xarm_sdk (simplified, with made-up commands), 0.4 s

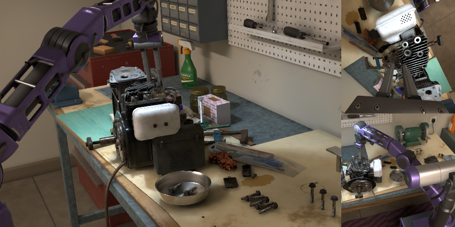R 585 392 267, 11 8 -99, -81 59 -4, 21. Camera 34 -1009 663, 37 87 -32, 91 -41 -7
arm.set_servo_cartesian([584.8, 392.1, 266.7, -177.5, 7.5, -125.8])
arm.set_gripper_position(224)

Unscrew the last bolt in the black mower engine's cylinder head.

arm.set_servo_cartesian([584.1, 392.2, 266.0, -184.8, 6.2, -180.7])
